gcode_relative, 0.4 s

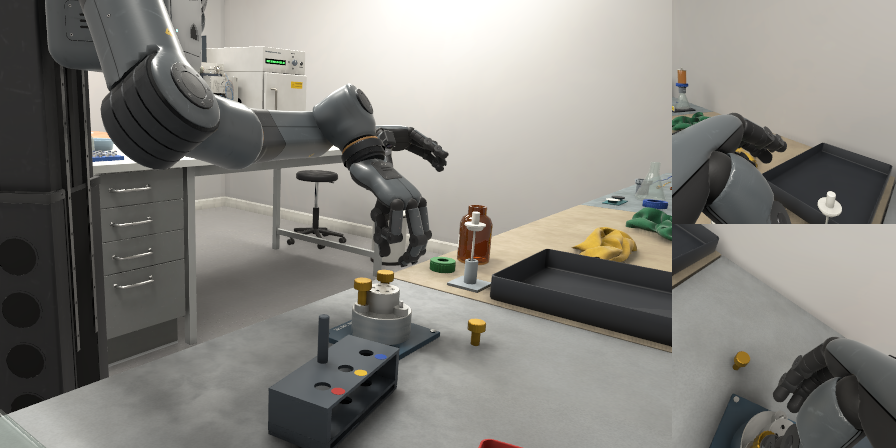R 466 -166 125, 1 2 -100, 61 -79 0, 32, tips 17 23 123, 26 71 124, 6 71 125, -13 40 67. L 541 152 215, 43 -64 -64, -90 -29 -32, 96, tips 17 13 122, 29 -106 123, 6 -107 125, -18 -107 121. Base. Camera 341 -971 337, 4 98 -21, 100 -3 4

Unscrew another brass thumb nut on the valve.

T1 G91 G1 X-11.0 Y3.5 Z-25.7 A-0.3 B0.0 C-19.5 S32.1
